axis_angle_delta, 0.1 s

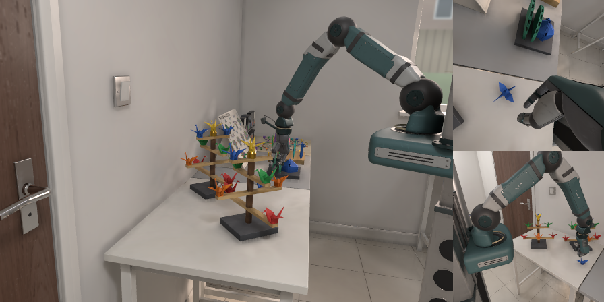R 565 -7 119, 7 60 -80, -9 -79 -60, 7, tips 15 31 125, 16 62 126, 7 43 74. Base. Camera -158 1197 506, 61 -76 -23, -77 -64 3

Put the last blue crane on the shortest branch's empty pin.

position: 2.5 -3.9 -2.3; rotation: 0.00 0.00 -1.00 11.5; gripper: 0.7; thumb: 0.0 -0.1 0.0; index: -0.1 0.1 0.0; middle: 0.0 0.0 -0.1
base: 0.0 0.0 0.0
